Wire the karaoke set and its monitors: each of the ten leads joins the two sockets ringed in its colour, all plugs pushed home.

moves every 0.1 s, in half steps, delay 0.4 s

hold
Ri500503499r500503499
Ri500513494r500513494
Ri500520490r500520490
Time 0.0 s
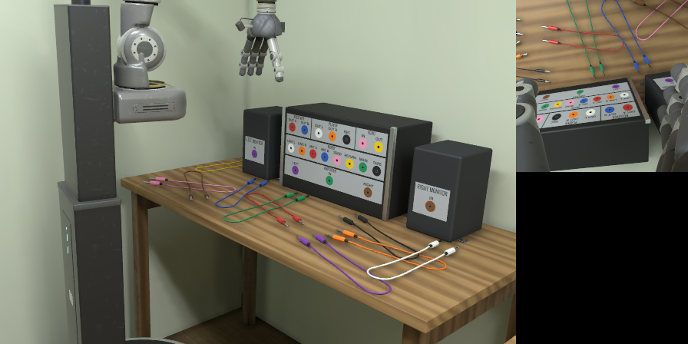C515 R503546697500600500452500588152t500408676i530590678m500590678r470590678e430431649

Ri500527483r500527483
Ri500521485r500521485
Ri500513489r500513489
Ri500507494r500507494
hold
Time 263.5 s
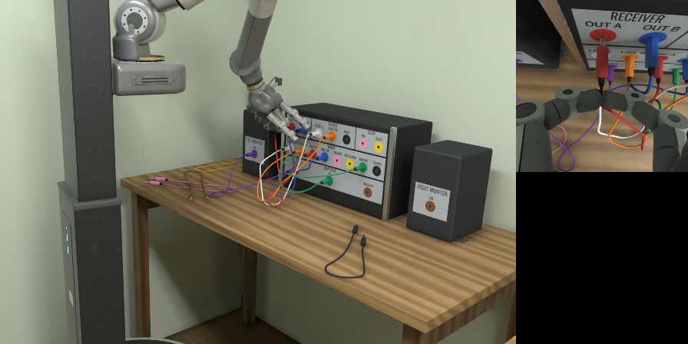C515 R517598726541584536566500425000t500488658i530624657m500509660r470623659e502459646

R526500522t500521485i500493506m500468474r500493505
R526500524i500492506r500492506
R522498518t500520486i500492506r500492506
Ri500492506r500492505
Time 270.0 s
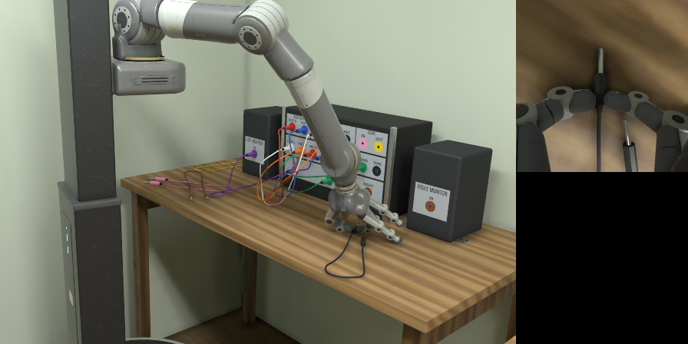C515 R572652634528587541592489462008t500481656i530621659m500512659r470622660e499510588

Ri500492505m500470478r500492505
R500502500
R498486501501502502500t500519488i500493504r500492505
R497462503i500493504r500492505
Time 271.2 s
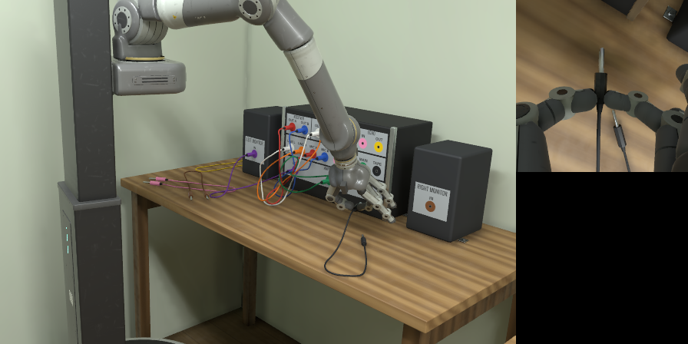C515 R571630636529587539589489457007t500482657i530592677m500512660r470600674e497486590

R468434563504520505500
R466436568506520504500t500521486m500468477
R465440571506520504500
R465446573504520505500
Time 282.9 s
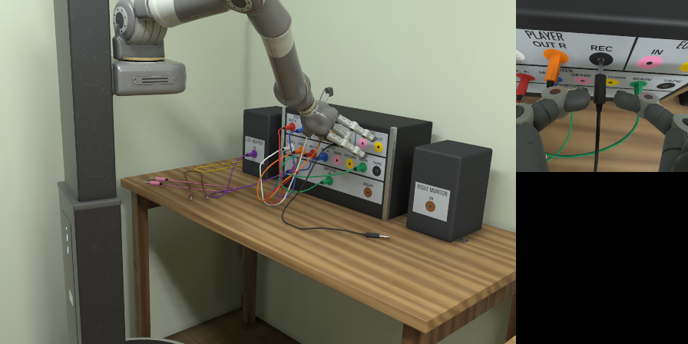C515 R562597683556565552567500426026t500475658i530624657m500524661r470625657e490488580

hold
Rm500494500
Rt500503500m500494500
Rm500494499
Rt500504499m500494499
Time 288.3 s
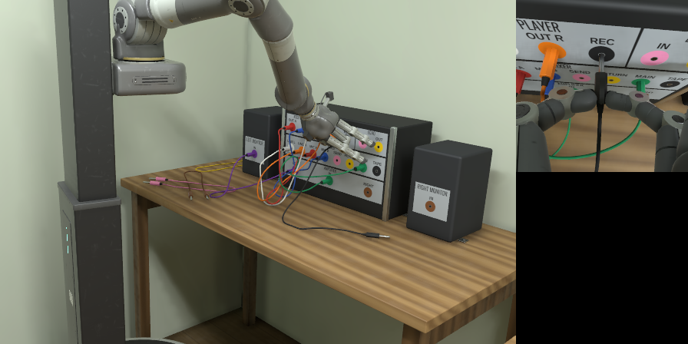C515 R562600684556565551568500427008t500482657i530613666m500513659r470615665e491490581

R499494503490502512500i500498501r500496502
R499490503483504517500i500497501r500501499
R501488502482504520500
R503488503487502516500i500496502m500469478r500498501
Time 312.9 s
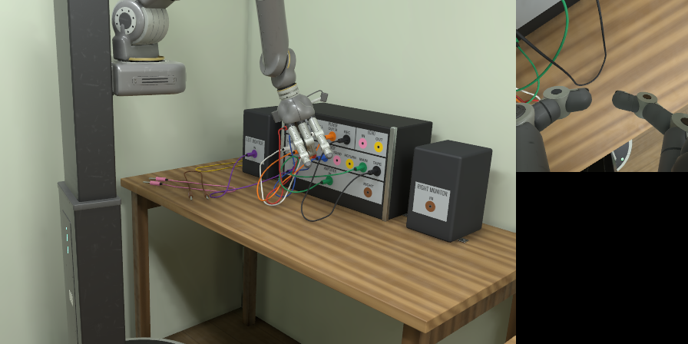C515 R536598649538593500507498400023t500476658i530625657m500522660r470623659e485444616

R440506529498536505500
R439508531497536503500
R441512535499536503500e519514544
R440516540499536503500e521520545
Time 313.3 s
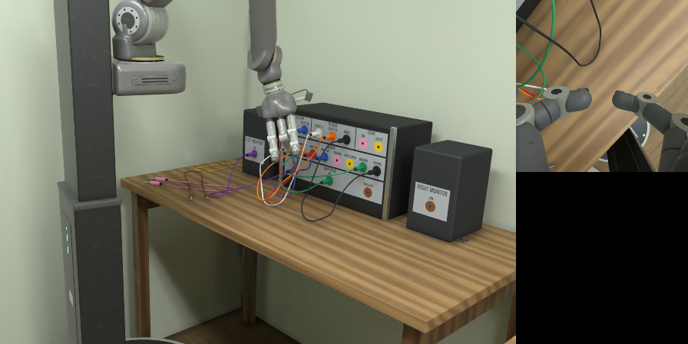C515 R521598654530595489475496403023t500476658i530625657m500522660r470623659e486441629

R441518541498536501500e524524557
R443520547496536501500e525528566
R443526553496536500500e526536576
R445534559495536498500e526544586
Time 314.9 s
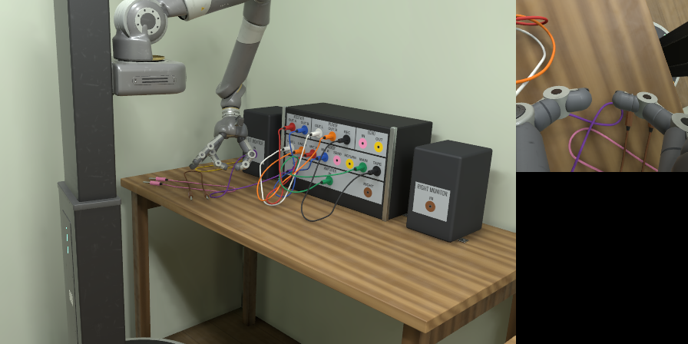C515 R478628705503587452405488473023t500476658i530625657m500522660r470623659e497482694

R461504515505514502500e502506499
R484500504e503500497
hold
hold
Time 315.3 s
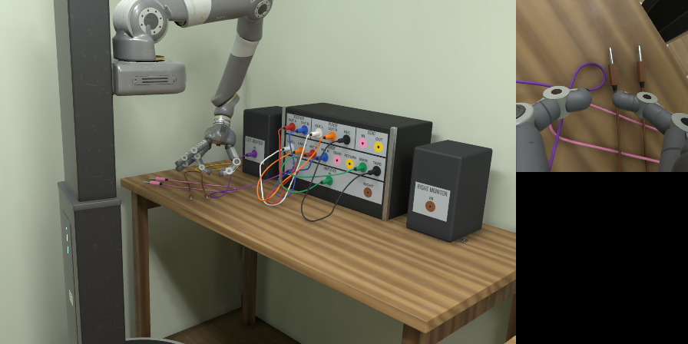C515 R461636720488586450401486499023t500476658i530625657m500522660r470623659e492494706

hold
R494522502499502498500
R490546502499504496500
R490552502
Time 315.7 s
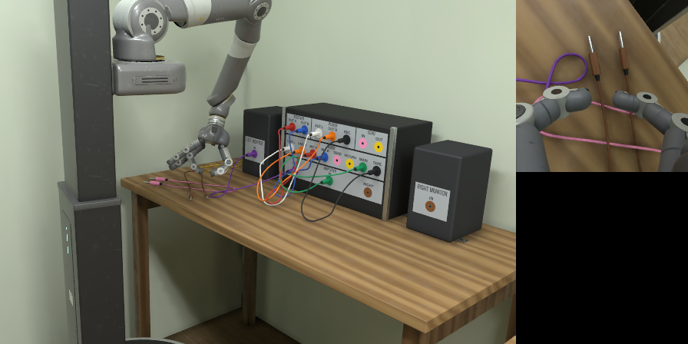C515 R457637721486587452401485503023t500476658i530625657m500522660r470623659e492494705

R494548502501502497500
R496538500
R499526498
R501514491
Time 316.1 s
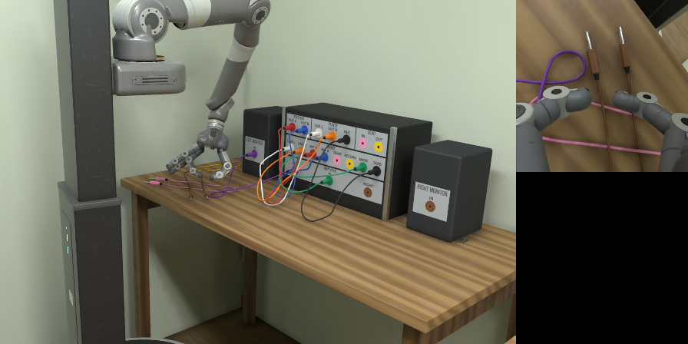C515 R456642721486586452401487504023t500476658i530625657m500522660r470623659e491499708

R504504482
R505500474e515498484
R507502472e515500484
R507502472
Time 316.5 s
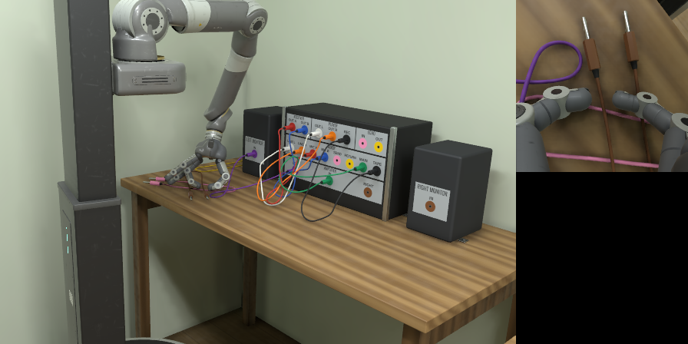C515 R455650721487587452401488505023t500476658i530625657m500522660r470623659e489506710

R505502474
R504504477t500499500
R504508482
R503508486t500499500
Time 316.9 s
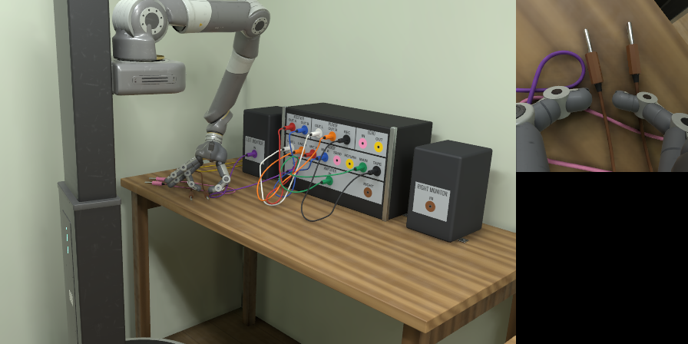C515 R456651716487587452401488505022t500477658i530625657m500522660r470623659e492505707

R501506491
hold
Rt500498502
Rt500502502m500496500r500502498
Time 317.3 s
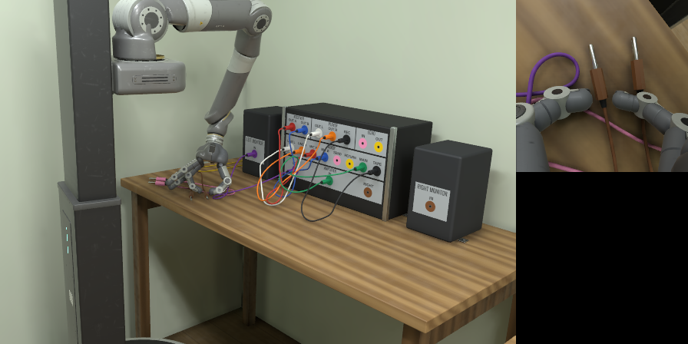C515 R457651712487587453401488505021t500477657i530625657m500522660r470623659e492504707

Rt500504502m500495500
Rm500495500
Rt500503501m500495500
R496506495499502503500t500503501m500495500
Rt500503501m500495500
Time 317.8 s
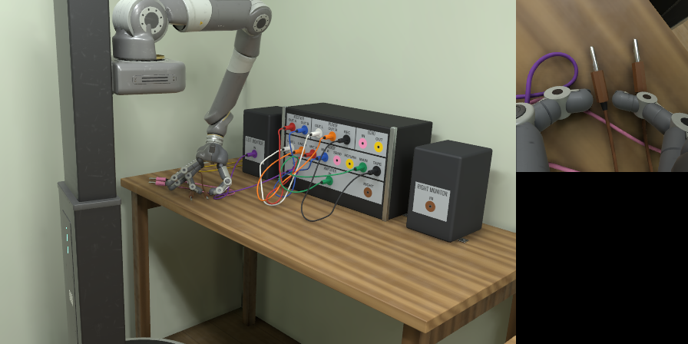C515 R457651712488587452401489504020t500478657i530625657m500521660r470623659e492504707

Rt500503498i500499501m500493496r500502498
R497506497t500511494i500493506m500481488r500499501
Rt500518489m500472480r500495504
Rt500520488i500492506m500470478r500492506
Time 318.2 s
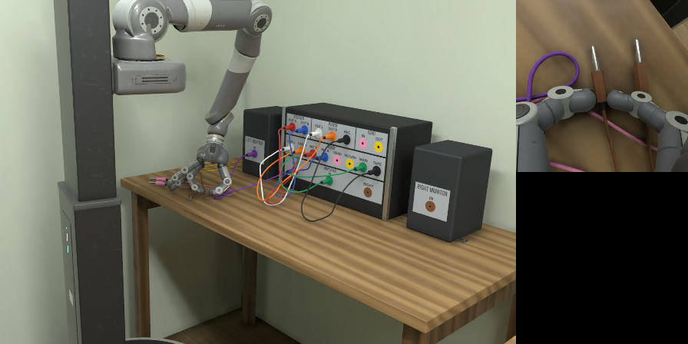C515 R458651711488587452401489505011t500481658i530625657m500515661r470622659e493504706

Ri500492506r500491506
Ri500492506r500492506
Rt500521487i500492505m500469478r500492505
Ri500492505r500492505
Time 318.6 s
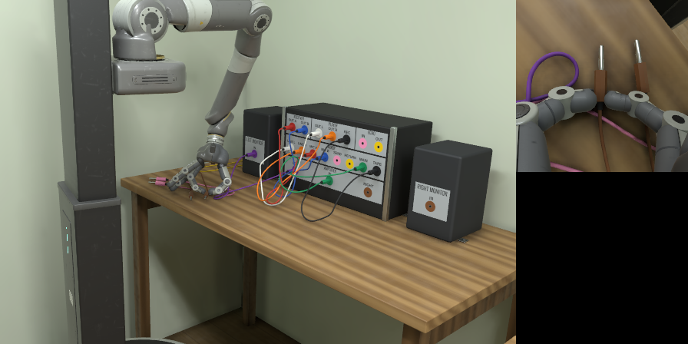C515 R458651711488587452401489505008t500482657i530620661m500513659r470620661e493504706

Ri500492505r500492505
R497502497t500522487i500492505m500469477r500492505
R493480492i500492504r500492505
R493454486499498498500t500522486m500468476r500492505
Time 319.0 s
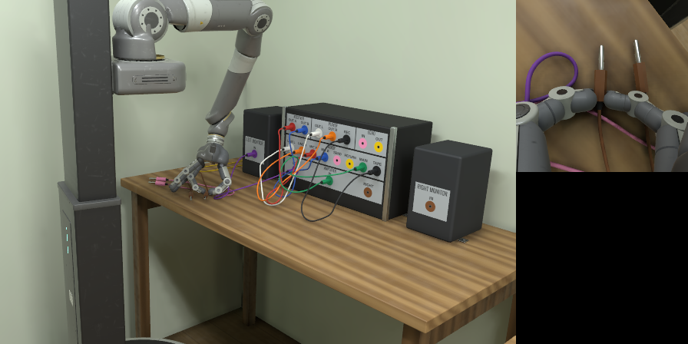C515 R457651711487587453401488505007t500482658i530609669m500512660r470614666e493504706

R500430470502492499500t500521486i500495502m500469477r500492505
R510418452504486499500t500518489i500493503m500473482r500492505e508412465
R529430434506480498500t500514491i500492504m500478486r500491504
R541448421506476500500i500495502r500494503
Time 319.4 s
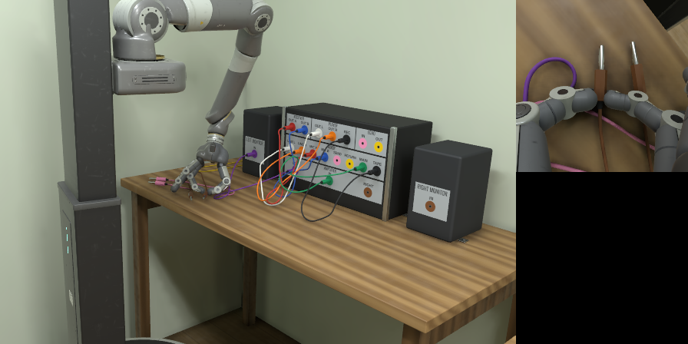C515 R457648710487587452401488505007t500483659i530599674m500513661r470607670e493499705

R549464415506472500500t500516490i500499500m500475483r500496502e513440448
R556474415506472500500t500518488i500502499m500472480r500497501e514452446
R558482414506472500500t500516490m500475483e518462440
R560486415506470500500t500518488i500502499m500472480r500499500e517468438
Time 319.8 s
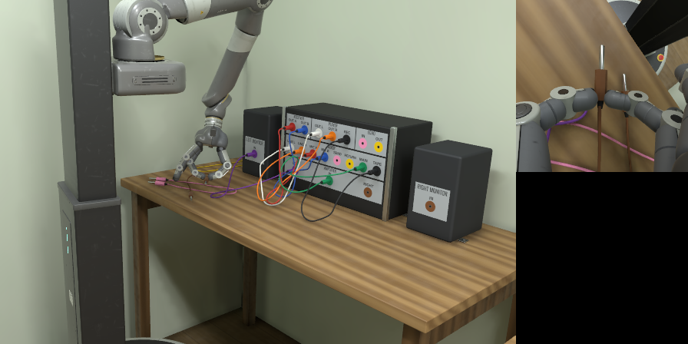C515 R460634701493589455401489495007t500483659i530593677m500513661r470598675e494484699

R563490417506470500500t500520487i500502499m500470478e518472434
R563490417506470500500t500522485m500467475r500501499e518474427
R563490417506470500500e515474422
R566488420506470500500e511476417
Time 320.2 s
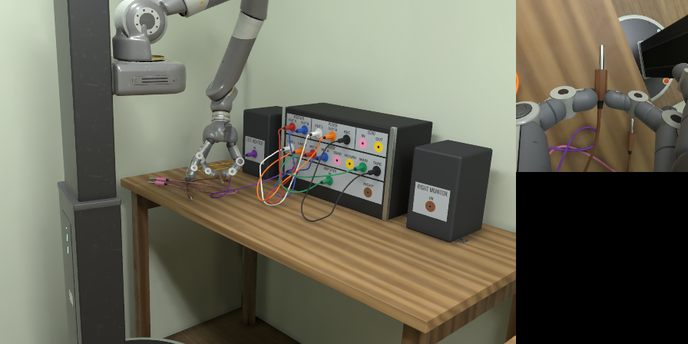C515 R472627682502591459404490473007t500483659i530592677m500513661r470593677e498472686

R569490421504468499500e508476414
R571490422504468499500e502478414
R573490426504468500500e498476415
R575488427504466499500e493478419
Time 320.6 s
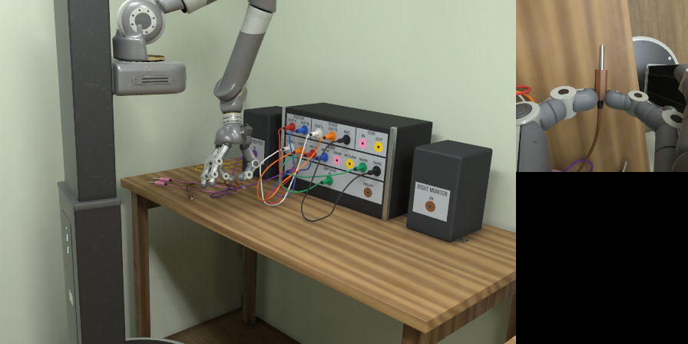C515 R488625661511594467415492448007t500483659i530594677m500513661r470594676e503465664

R577490431502464499500e490480427
R577490437502464499500
R579490443501464497500
R579492449501464497500
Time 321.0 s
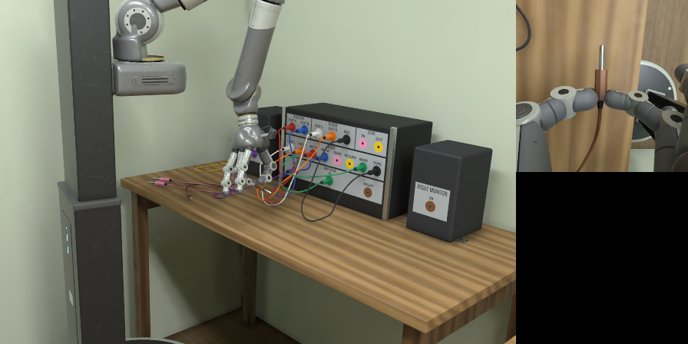C515 R502623646518595473429493430007t500483659i530594676m500513661r470594676e503461650

R579494453501466497500
R578494458500466496500
R579494466502464495500
R579494470502464495500
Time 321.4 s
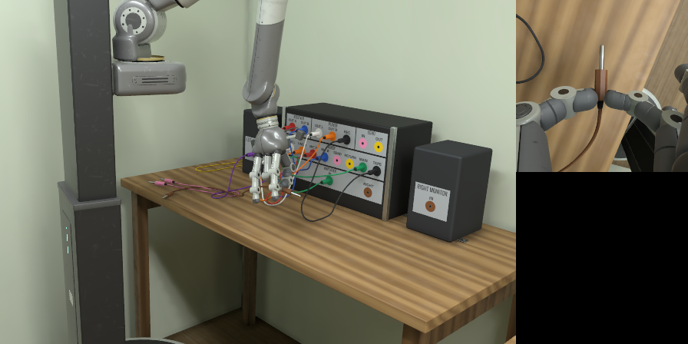C515 R522621630526595481454495411007t500483659i530594676m500513661r470594676e500457633

R580496474502464495500
R580498481502464495500
R579498483502466495500
R581498487502466495500
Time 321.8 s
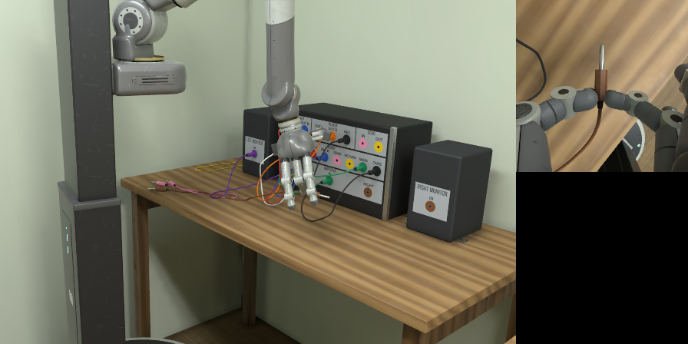C515 R540619622532594490480496402007t500483659i530594676m500513661r470594676e498458622

R583500488502464493500
R582502491504464492500
R583502494505466492500
R587502497506466493500
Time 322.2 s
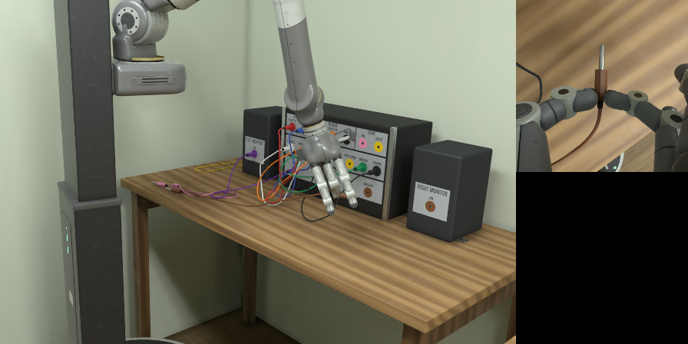C515 R556619618536593499504497400007t500483659i530594676m500513661r470594676e498461615

R591504502504464494500
R594506505504466494500
R595510509506468493500
R591514509506472493500
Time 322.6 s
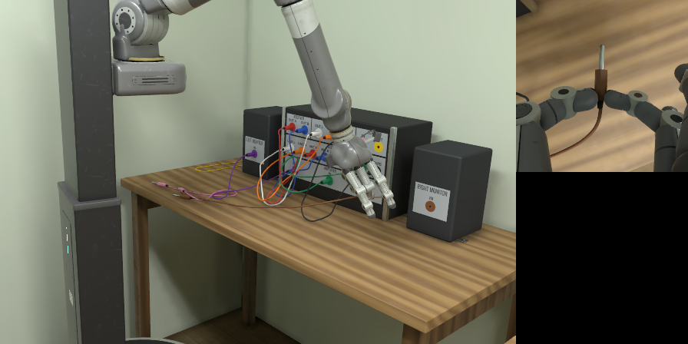C515 R577620616539591513535499406007t500483659i530594676m500513661r470594676e498474600

R580518513504480494500
R568524515503486497500
R544536514
R523542511501498497500
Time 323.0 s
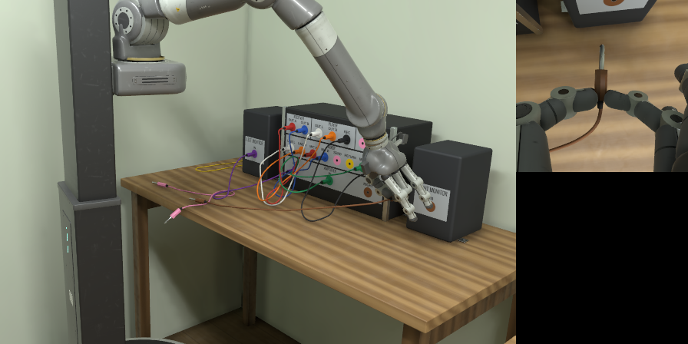C515 R598621617537589526558500418007t500483659i530594676m500513661r470594676e502493595

R508526504t500520486m500469477
R503508501t500517488i500497501m500473481r500497502
Rt500515490m500476484
R499500503t500512492m500481488
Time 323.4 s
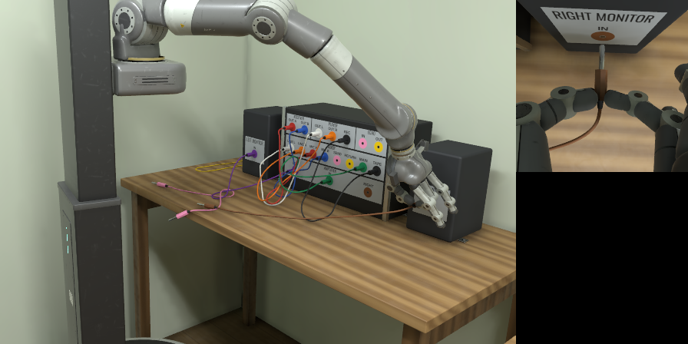C515 R610628620535588531565501424007t500483659i530594676m500513661r470594676e506510600

Rt500511493i500500501m500482489r500499500
Ri500502500r500502499
Ri500502499
hold
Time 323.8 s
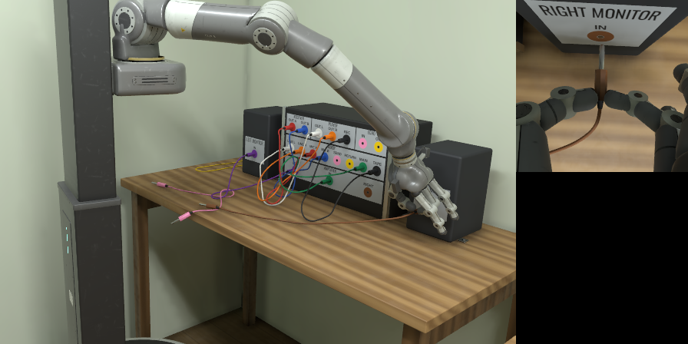C515 R611630620536588531565500424007t500483659i530592677m500513661r470592678e506511600

hold
hold
hold
hold
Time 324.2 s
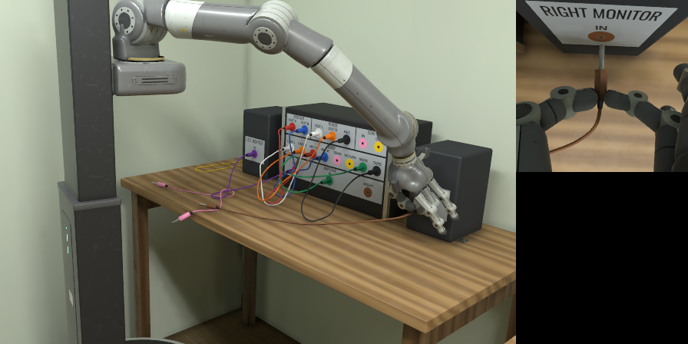C515 R611630620536588531565500424007t500483659i530593677m500513661r470593677e506511600

R501500504
R503500507
R509500512498500501500
R514500514
hold
R503500503
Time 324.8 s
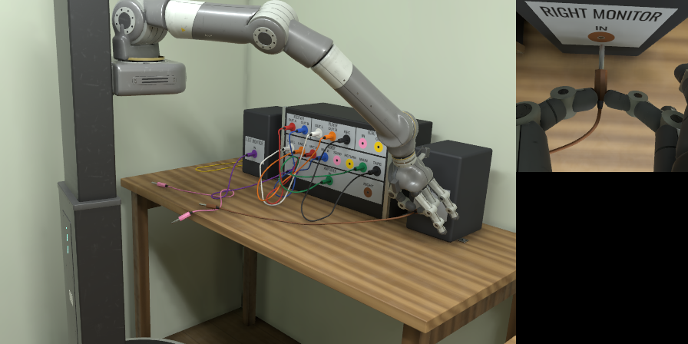C515 R611630621536588531565500424007t500483659i530594676m500513661r470593677e507511601

R500498500t500513492i500501500m500479487r500502499
Ri500500501m500480487r500501500
Ri500500501
R504500505i500498500r500499501
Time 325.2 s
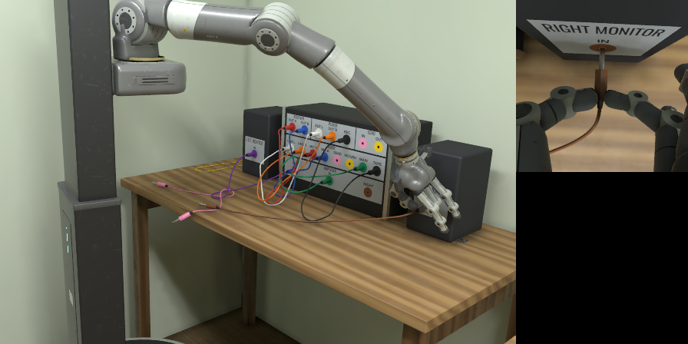C515 R613631623536588531565500424007t500483659i530594676m500513661r470593677e508512603

R510498509t500511493i500500499m500482489r500499500
R513498512i500500499
R512498510t500513492i500501499m500479487r500501499
R510498509t500515490i500501500m500476484
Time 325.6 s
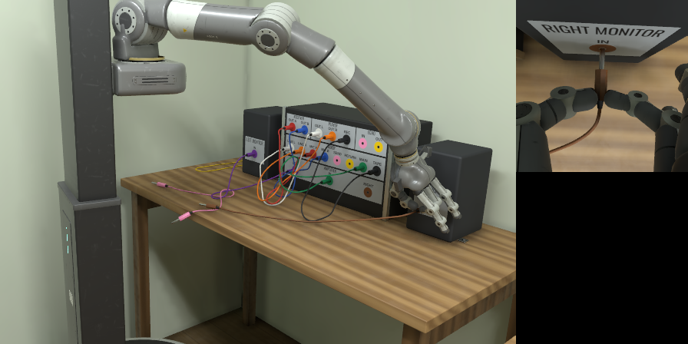C515 R613630623536588531565500424007t500483659i530594677m500513661r470594677e508512604

Rt500517489m500474482
Rt500519487m500471479
Rt500521486m500468476
Rt500522485m500467475
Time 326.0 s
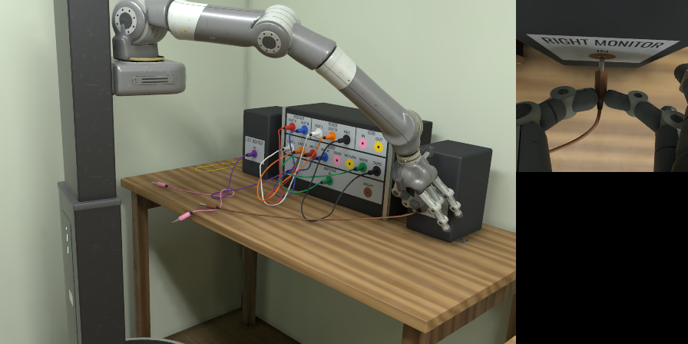C515 R615630625536588531565500424007t500483659i530593676m500512661r470593677e509513606

hold
hold
hold
R504500505499500503500
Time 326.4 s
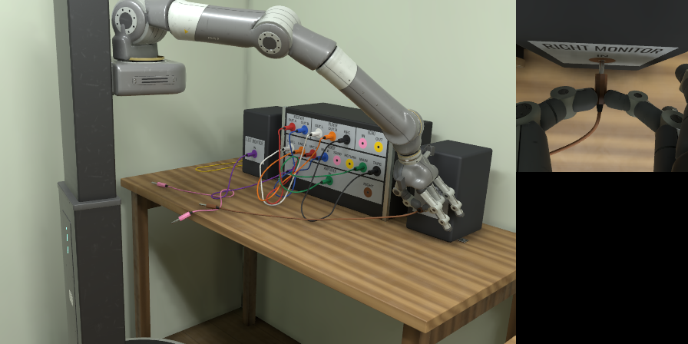C515 R615630625536588531565500424007t500483659i530595676m500512661r470594676e509514606

R507500506496500506500
R507500508494500507500
R505502507494500507500
R501504504497500503500
R503506501501500497500
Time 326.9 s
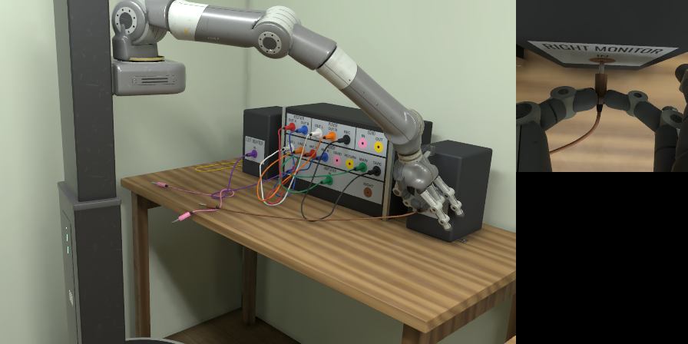C515 R615630625535589530565500424006t500483659i530595676m500512661r470594676e509514607

R502504499505500496500
R502502499505500496500
R503502501501502497500
R501500502498502501500
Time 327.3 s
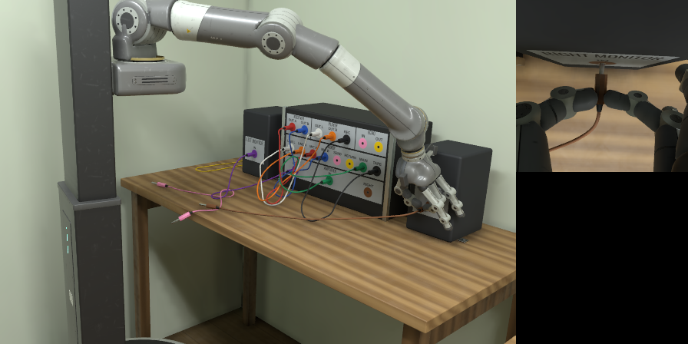C515 R616630626532591528566500424006t500483659i530595676m500512661r470594676e511515611

hold
hold
hold
R500500500500500500500
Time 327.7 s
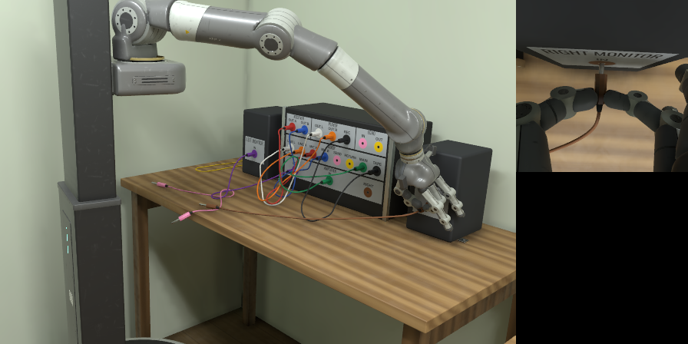C515 R616630626534589530565500424006t500483659i530595676m500512661r470594676e510515609

hold
hold
hold
Rt500514491m500479486
Rt500503499m500496498
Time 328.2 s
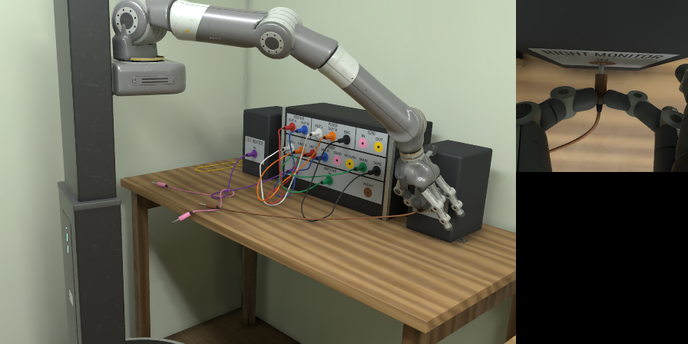C515 R616630626533590529565500424006t500483659i530595676m500512661r470594676e510514609

Rt500499500m500501500
Rt500497500m500503500
Rt500496500m500504500
Rt500496500m500504500
Rt500499499i500511494r500511494
Rt500502499i500519489m500501499r500520489
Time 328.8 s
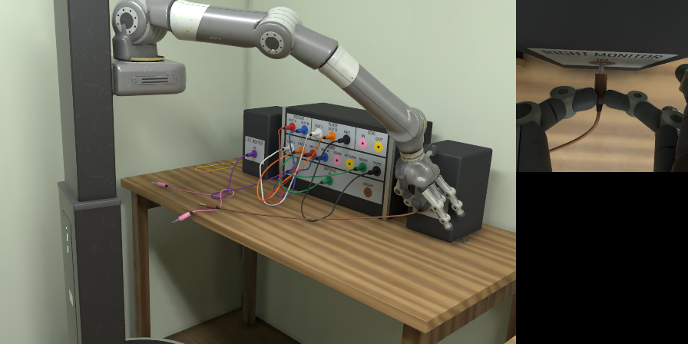C515 R616630626533590529565500424007t500482659i530595676m500512661r470594676e510514609

R497498497i500520488r500520488
R490492491501500497500t500502499i500518488r500514490
R482490485504500494500i500511492r500511492
R478496481509498490500i500508494
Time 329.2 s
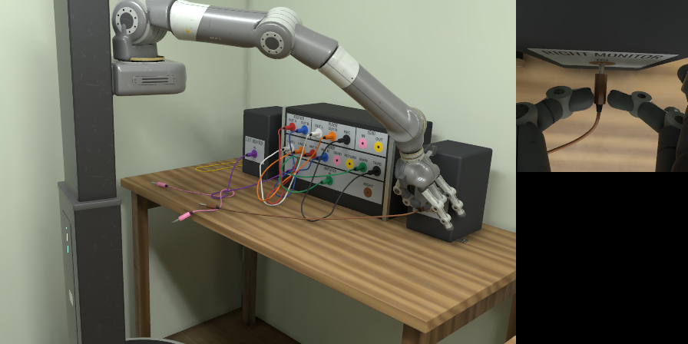C515 R616630626533590529565500424014t500479659i530604671m500516661r470605671e510514609

R478506481511498489500t500501500r500506496
R482516485510500492500
R489516493506500493500i500501499r500501499
R495510498
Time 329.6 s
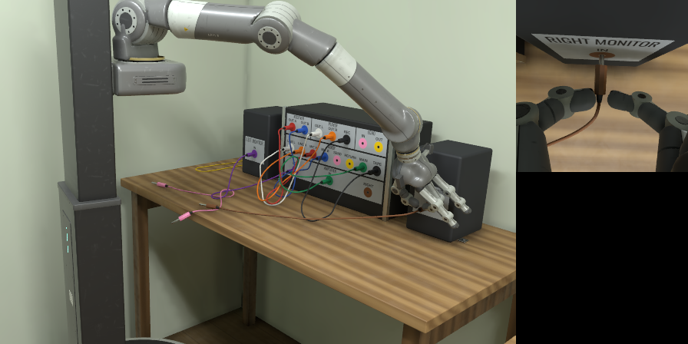C515 R613629623537587532566499425012t500481658i530622659m500516660r470622659e507510602

Rr500502498
hold
Rr500503497
Rt500505500m500495500r500502498
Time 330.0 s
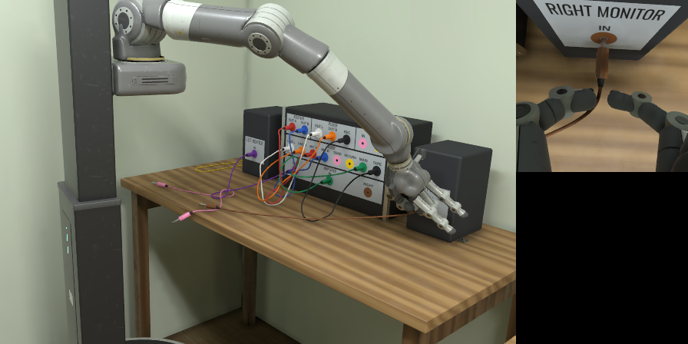C515 R610631621541584536566500425012t500482658i530624657m500516660r470623659e503513595

hold
Rt500505500m500495500
Rt500505500m500495500r500503497
Rm500495500
Rt500505499m500495500
R503498501t500505499m500494499
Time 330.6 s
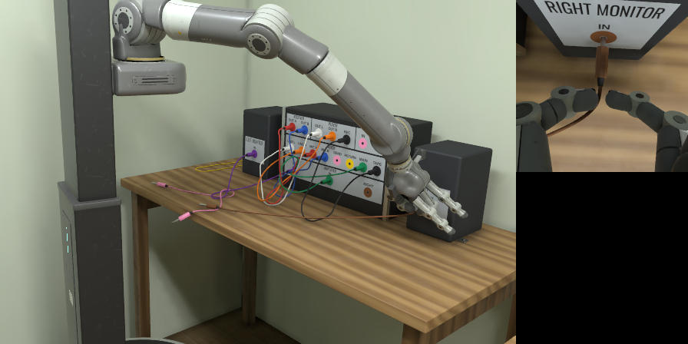C515 R610632621541584536566500425004t500485658i530625657m500512660r470622660e503513595

R508500505t500500499m500493499
R513500512t500507495i500498502m500488493r500502498
R518500519t500515489i500494505m500477483r500499501
R522500524t500522484i500493506m500469474r500495504
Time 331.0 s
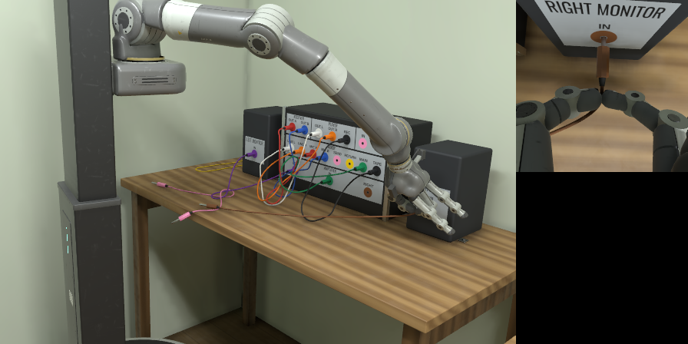C515 R610631621541584536566500425000t500488659i530625657m500509661r470621660e503513595

R525498527i500492506r500493505
R523500528i500492506r500492506
Ri500492506r500492505
Rt500521486i500492505r500492505
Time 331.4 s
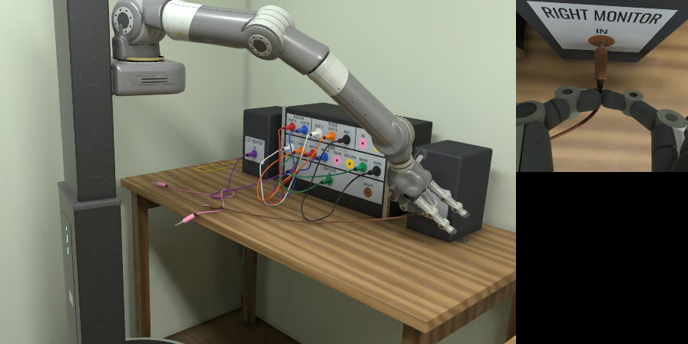C515 R612631621541584536566500425000t500488658i530621660m500507661r470619662e505515598

Ri500492505r500493505
R516498520i500492505r500492504
Ri500492505r500496502
Ri500493504r500499500
